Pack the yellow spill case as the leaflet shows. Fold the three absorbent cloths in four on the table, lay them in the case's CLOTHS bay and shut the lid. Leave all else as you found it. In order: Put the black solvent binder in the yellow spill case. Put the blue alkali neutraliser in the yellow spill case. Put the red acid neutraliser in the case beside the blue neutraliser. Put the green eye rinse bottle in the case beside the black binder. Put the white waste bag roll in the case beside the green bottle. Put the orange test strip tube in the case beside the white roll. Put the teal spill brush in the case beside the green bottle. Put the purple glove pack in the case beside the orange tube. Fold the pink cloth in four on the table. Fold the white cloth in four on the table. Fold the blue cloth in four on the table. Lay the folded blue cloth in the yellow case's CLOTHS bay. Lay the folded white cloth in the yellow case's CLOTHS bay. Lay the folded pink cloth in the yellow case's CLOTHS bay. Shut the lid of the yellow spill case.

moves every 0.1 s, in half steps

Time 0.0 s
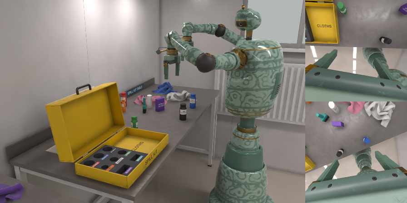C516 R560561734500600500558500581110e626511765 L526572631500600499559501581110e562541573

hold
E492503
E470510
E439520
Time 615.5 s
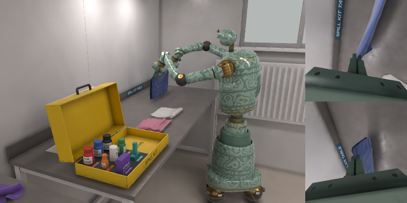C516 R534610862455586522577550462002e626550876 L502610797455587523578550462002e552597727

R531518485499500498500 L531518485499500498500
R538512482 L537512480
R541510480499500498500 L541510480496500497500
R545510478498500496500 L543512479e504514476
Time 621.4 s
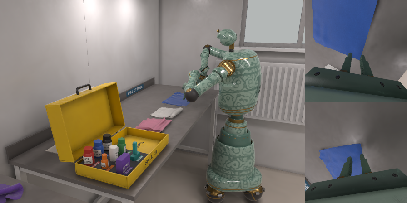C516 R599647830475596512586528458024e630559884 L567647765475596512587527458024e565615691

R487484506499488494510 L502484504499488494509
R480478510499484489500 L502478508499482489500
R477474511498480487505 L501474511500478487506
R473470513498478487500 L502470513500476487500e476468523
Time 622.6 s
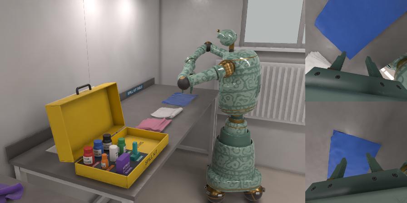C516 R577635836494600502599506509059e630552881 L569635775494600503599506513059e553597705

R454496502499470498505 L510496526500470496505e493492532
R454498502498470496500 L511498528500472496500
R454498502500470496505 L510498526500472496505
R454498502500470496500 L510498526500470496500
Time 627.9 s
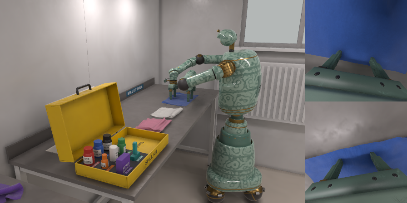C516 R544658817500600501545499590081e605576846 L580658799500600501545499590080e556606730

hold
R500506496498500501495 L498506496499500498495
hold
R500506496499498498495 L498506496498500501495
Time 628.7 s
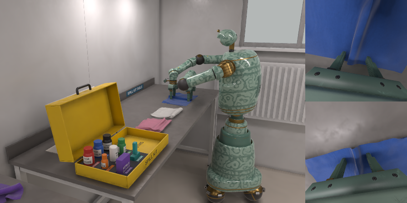C516 R544658817499600501544499590061e605577845 L580658799500600501545499590060e556606730

R500506496
R500506496497500499495 L497506495498500501495
R499506494
R500506496500500500494 L498506496499500498495
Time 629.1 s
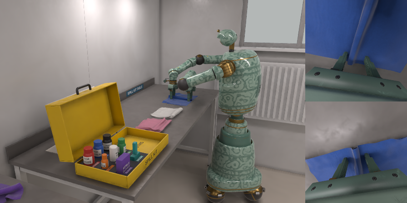C516 R543658816500600500545500589051e604577845 L580658798499600501545500589051e556606729

R500506496 L497506495
R498506496500500500495 L497506495500498500495
R498506496 L497506495
R500506496499500498495 L498506496498500501495
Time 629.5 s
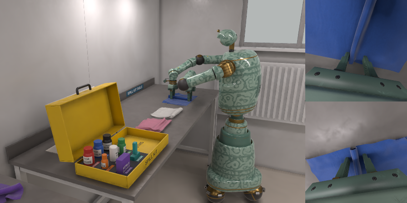C516 R543658815499600501545500589040e604577844 L579658797500600501544499590041e556606728

R500506496 L498506496
R500506496498500501495 L498506496500500500494
R500506496 L497506495
R498506496500498500495 L497506495500500500495
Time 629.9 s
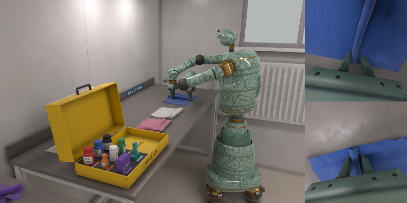C516 R543658815499600500545500589030e604577844 L579658797500600501544499590030e556606728

R498506496
R500506496499500498495 L498506496497500499495
R500506496 L497506495
R500506496500500500494 L497506495500500500495
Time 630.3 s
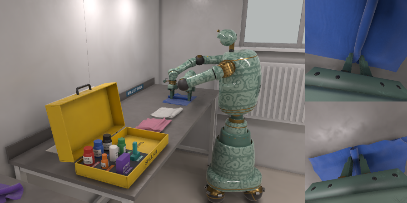C516 R543658814500600500545500590021e604578843 L579658796500600500544500590020e555605727

R499506494
R499506494500500500492 L499506494500500500492
R498506496499500498492 L499506494498500501492
R498506496499500498493 L498506496497500499495
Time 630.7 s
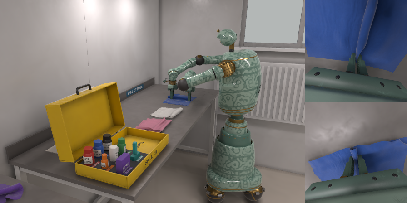C516 R542658814500600501545499590014e604578842 L578658796499600501544499590007e555605726

R499506498498500501493
R501506497498500501493 L498506496500500500500
hold
hold
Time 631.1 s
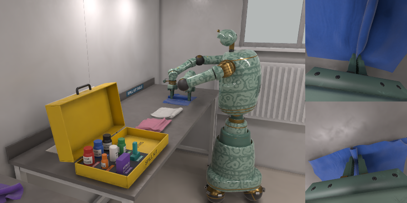C516 R542658813499600500545500589013e604578842 L578658795500600501544499590003e555605726

R500500500 L501506497
hold
hold
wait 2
R500500500500500500510
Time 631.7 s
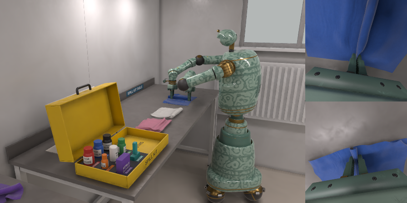C516 R542658813500600500545500590013e604578842 L578658795499600501544499590003e555605726

R500500500500500500503
R500500500500500500490
R499500498500500500492
R499500498500500500493
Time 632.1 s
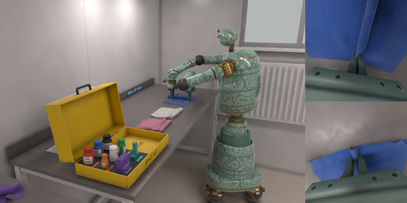C516 R542658813500600500545500590013e604578842 L578658795499600501544499590003e555605726

R500502500500500500493
R501502502500500500493
R500500500500500500494
R500500500
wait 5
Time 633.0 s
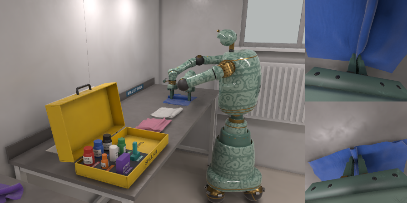C516 R542658813500600500545500590013e604578842 L578658795499600501544499590003e555605726

R502502499500500500504
R501504497500500500510
R501502497500500500504
R498500496500500500503
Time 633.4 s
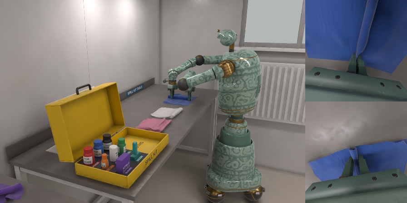C516 R542658813499600500545500590017e604578842 L578658795499600501544499590003e555605726

R498500496
R499500494500500500504
R497502495
R498504496
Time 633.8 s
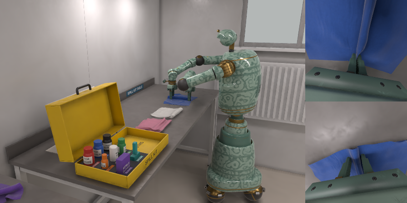C516 R542658812499600500545500589030e604578841 L578658795499600501544499590003e555605726

hold
R501504497
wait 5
R499506498
hold
hold
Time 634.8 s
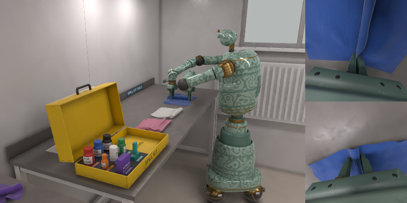C516 R541658812499600501545500589030e603578840 L578658795499600501544499590003e555605726

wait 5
R501504497
hold
hold
R502504499
R501504502500500500495
hold
R503504501499500498497
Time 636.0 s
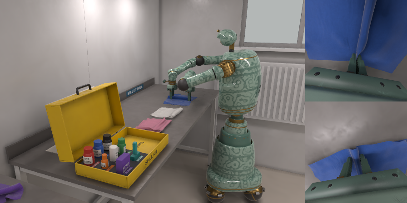C516 R542658812499600501545500589022e604578840 L578658795499600501544499590003e555605726

R504504503
R504504503500500500496
hold
R502504504500500500497
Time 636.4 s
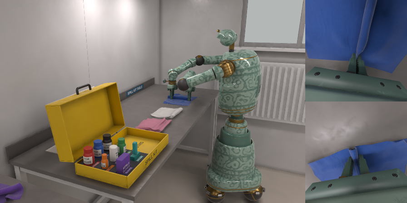C516 R542658813499600501545500589016e604578841 L578658795499600501544499590003e555605726

hold
R502504504500500500492
R502504504500500500492
R502504504499500498493
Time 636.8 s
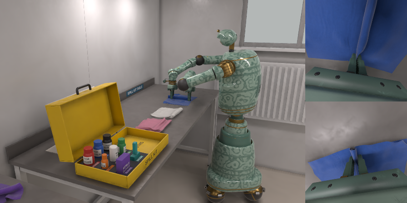C516 R542658813499600500545500589013e604578842 L578658795499600501544499590003e555605726

R502504504499500498493
R501504502500500500494
hold
hold
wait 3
